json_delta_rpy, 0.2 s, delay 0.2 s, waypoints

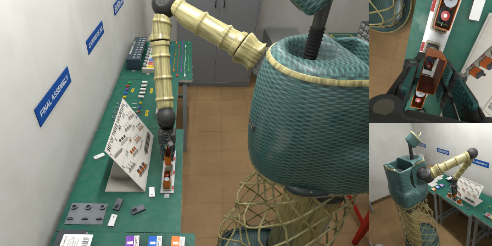R 500 -247 119, 0 0 -100, 99 -12 0, 29. Base. Camera 535 809 1104, -9 -79 -60, -99 11 0

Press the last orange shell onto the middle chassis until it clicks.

{"arm": {"position": {"x": -0.3, "y": 1.4, "z": -9.9}, "rotation": {"roll": 0.2, "pitch": 0.1, "yaw": -0.4}, "grip": 0.16}, "base": {"forward": 0.1, "left": 0.0, "turn_left": 0.0}}
